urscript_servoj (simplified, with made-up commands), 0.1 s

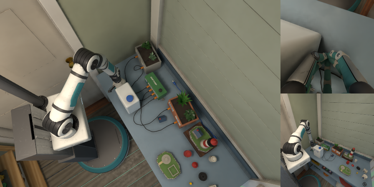R joints -41 61 106 -28 21 1, 417 259 27, 5 -19 -98, 39 91 -15, 2, tips 0 -7 145, 10 -2 146, 6 9 146, -5 8 146, -10 -2 146. Torso joints 874. Base. Camera 445 -303 1474, 7 32 -95, 95 -32 -4
servoj([-0.7174, 1.0585, 1.8500, -0.4970, 0.3583, 0.0223])
rq_move(252)
set_thumb([0.000, -0.007, 0.145])
set_index([0.010, -0.002, 0.146])
set_middle([0.006, 0.009, 0.146])
set_ring([-0.005, 0.008, 0.146])
set_little([-0.010, -0.002, 0.146])
set_torso([0.874])
set_base([0.000, 0.000, 0.0000])

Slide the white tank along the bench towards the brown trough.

servoj([-0.6399, 1.0448, 1.9050, -0.5542, 0.3042, 0.0068])
rq_move(255)
set_thumb([0.000, -0.001, 0.140])
set_index([-0.005, 0.002, 0.137])
set_middle([-0.004, -0.004, 0.137])
set_ring([0.003, -0.005, 0.136])
set_little([0.004, 0.001, 0.137])
set_base([0.000, 0.000, -0.0003])
